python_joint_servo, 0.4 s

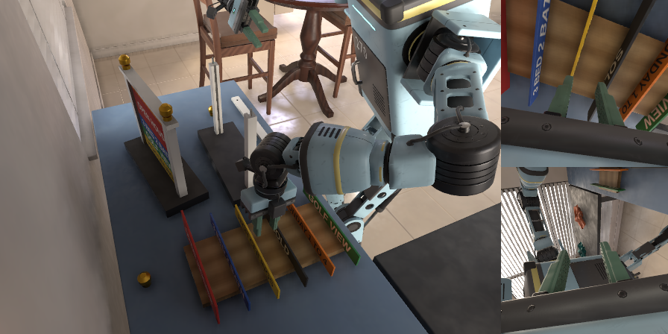R joints 104 41 -76 99 -34 68 -162, 419 -41 345, -42 82 -40, 26 -31 -91, 44. L joints 118 68 -113 100 85 -73 -35, 471 437 108, 5 7 -100, -93 -37 -7, 33. Torso joints 457. Base. Camera 564 902 761, -9 -71 -70, -99 12 0
right.servo_j([1.812, 0.712, -1.320, 1.719, -0.598, 1.189, -2.826])
right.gripper.move(0.044)
left.servo_j([2.054, 1.193, -1.977, 1.752, 1.482, -1.280, -0.616])
left.gripper.move(0.033)
torso.move(0.457)
base.move(0.000, 0.000, 0.000)

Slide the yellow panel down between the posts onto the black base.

right.servo_j([1.812, 0.712, -1.320, 1.721, -0.598, 1.187, -2.825])
left.servo_j([2.004, 1.024, -1.965, 1.591, 1.537, -1.321, -0.715])
